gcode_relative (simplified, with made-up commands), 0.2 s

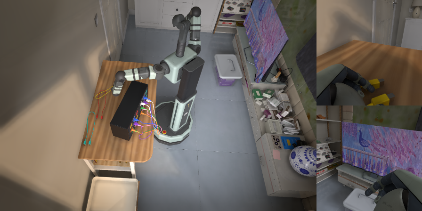R 345 -570 283, 50 -48 -72, -62 -78 10, 21, tips 13 16 104, 13 63 105, 5 37 62, -8 34 55. L 426 351 22, 3 -75 -66, -100 -4 0, 14, tips 13 -21 104, 13 -58 106, 5 -37 62, -9 -34 56. Base. Camera -744 1043 1658, 38 -40 -83, -67 -74 5

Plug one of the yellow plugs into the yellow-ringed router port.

T2 G91 G1 X0.6 Y0.1 Z-8.5 A0.0 B0.0 C0.0 S14.1
